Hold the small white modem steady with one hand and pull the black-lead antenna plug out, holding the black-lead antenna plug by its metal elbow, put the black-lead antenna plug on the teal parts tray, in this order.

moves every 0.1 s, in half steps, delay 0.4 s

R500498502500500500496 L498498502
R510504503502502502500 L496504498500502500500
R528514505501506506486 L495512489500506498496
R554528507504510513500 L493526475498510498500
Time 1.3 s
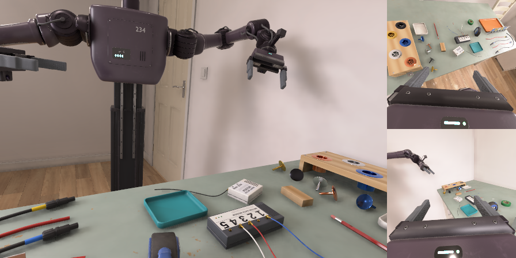C512 R424496370599507512512505401110e315480433 L561494437489573433402481496110e535440554

R577538510506514519481 L489540460499514496496
R590544509505518521500 L488550452499518496500
R592546510507520521490 L486552450497520496497
R589546511507518521500 L484552452497520496500
R587546513507518523491 L482552449499520494496
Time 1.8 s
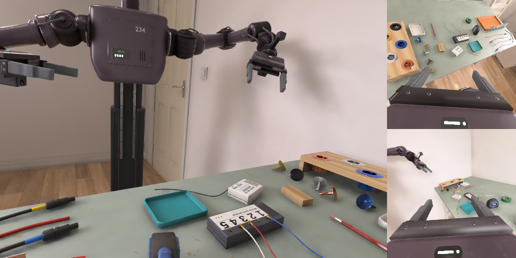C512 R430500371599512508507507401096e316483431 L560497434486573433402482500106e538441551

R587546513507520523500 L482552449499520494500
R589546511507518523491 L484552450497520496497
R589546511507518521500 L484552450497520496500
R587546511507520521490 L484552450499520494497
R585546513507518523500 L482550449499518494500
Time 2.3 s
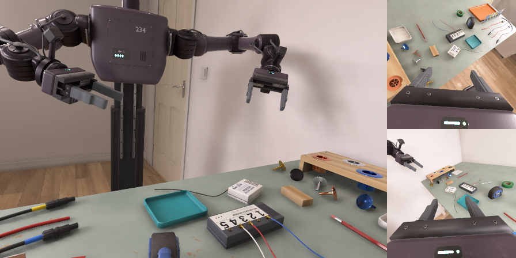C512 R458514374594534492487514402068e329495423 L556513418476573436403487521095e550446537

R585546513505518523491 L482550451499518494496
R585546513505518521500 L482550449497520494500
R585544513507518521490 L484552450497520496497
R585544513507518521500 L484552452499520496500
R585544513507520521492e623502499 L484550452499520494500
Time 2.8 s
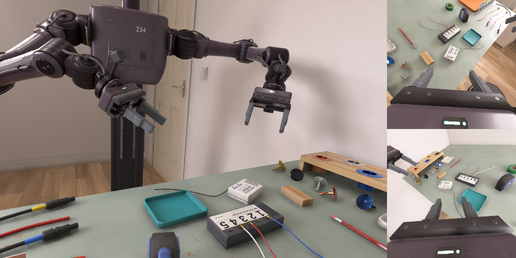C512 R483527376582553480467516407042e352506413 L552528404468573440408492539085e558458520

R581544512507520521500e624496508 L481550455499518494500
R579544514507518521500e622486511 L482548464499516496500
R563548508505516521500e607480516 L483542472497514496500e491522446
R540552499506516519500 L484540482499512496497
R519548494504514515500 L485530488499508496497
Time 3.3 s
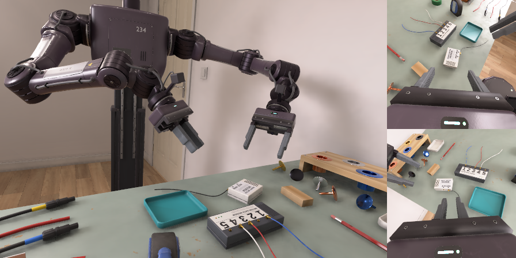C512 R505539379567568472450514414022e383508409 L549542391460573445416496555082e560472502

R507536493503510510497 L487520494500506498497
R501522496503504506497 L492510499500502498497
R498508500502502502497 L496502499500500500497
R498498502500500498497
hold
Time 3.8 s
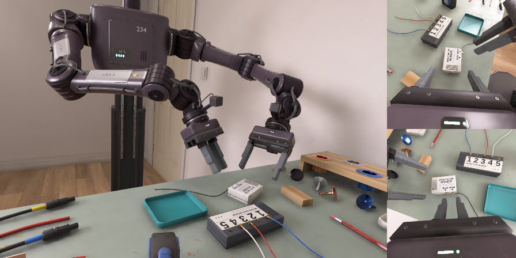C512 R521553379548582467435507424022e408504413 L545554383456574449424500565082e558478490

R498498502500500500500
L498498502
hold
hold
hold
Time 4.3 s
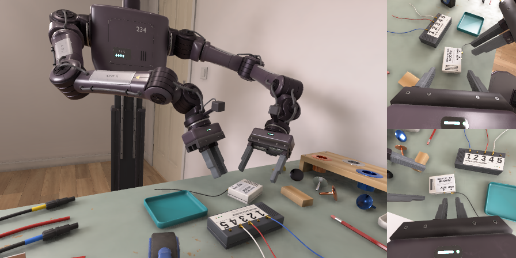C512 R521555379546583468434507425019e410503414 L544555383456574450425499566079e557479488

hold
R496498501
R494496501 L496496503
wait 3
R500502500500500500491 L494502499
R502504498 L491506495500500500497
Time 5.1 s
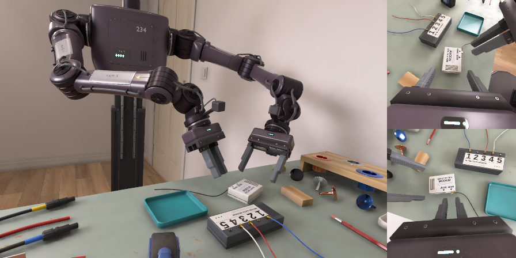C512 R521555379546583468434507425019e410503414 L544555383456574450425499566079e557479489

R504508497 L485512490
R507512493 L484518486
R507514491 L482520486
R507514493 L482520486498500498496
R506510497 L485514488
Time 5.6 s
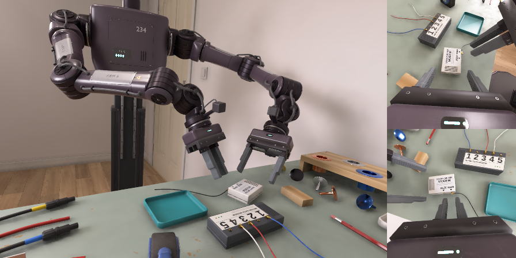C512 R521556379546583468434507425019e411503414 L543556382456574450425499566079e557479488

R502506498 L491508493500500500500
hold
hold
R498498502 L498498502
L498498502500500500460
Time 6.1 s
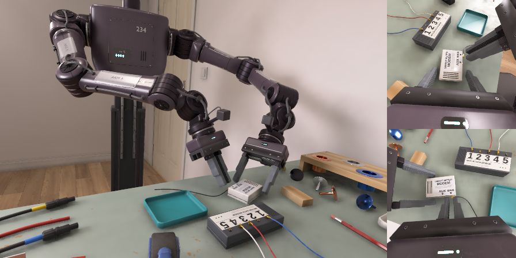C512 R524560376546583468434507425010e414501415 L539562378456574450425500566072e555483484

L498498502500500500460
L498498502500500500460
hold
L498498502500500498460
L498496502500500498460
L498498502500500500490
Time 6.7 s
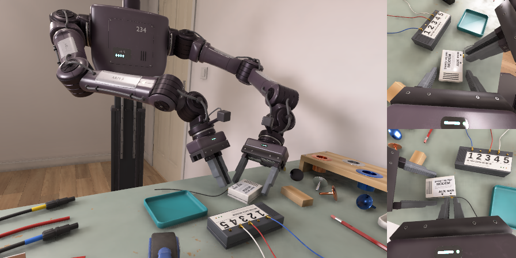C512 R524560376546583468434507425010e414501415 L539562378455574450425500566072e555483483

L498498502498500500490
L496498501498500500490
L498498502500500500500
hold
hold
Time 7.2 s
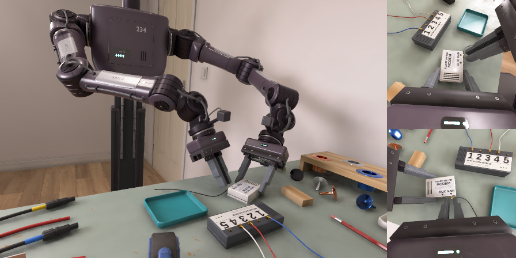C512 R524560376546583468434507425010e414501415 L539562378456574450425500566054e555483483

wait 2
R500502498
R502508496
R502510498
R500508500
R498506500
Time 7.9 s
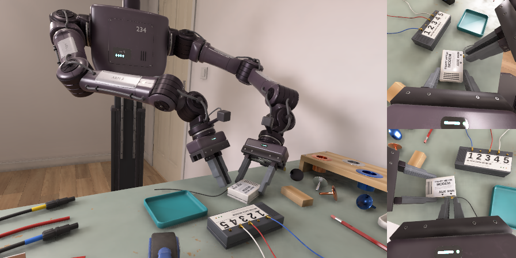C512 R524560376546583468434507425010e414501415 L539562378456574450425500566054e555483483

R496506499
hold
hold
R496504499500500500490
hold
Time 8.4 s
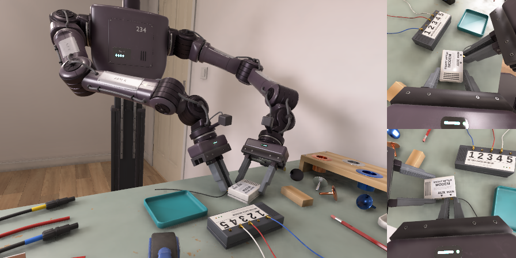C512 R525563376546583468434507425010e416501415 L539562378456574450425500566054e555483483

hold
hold
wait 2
R496506501
hold
hold
